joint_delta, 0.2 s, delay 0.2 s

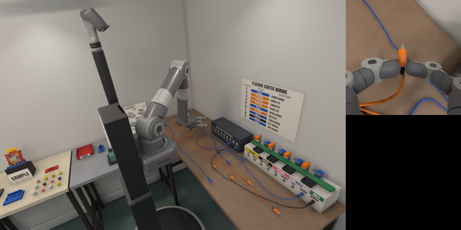R joints -27 52 11 125 21 -61 78, 553 366 91, 67 47 -58, 69 -68 24, 5, tips 0 -16 158, 30 95 176, 0 12 160, -30 95 176. Torso joints 845. Base. Camera -148 -779 882, 36 82 -45, 88 -46 -14

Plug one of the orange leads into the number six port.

R492508482553708374528495t500507496i500500500m500490494
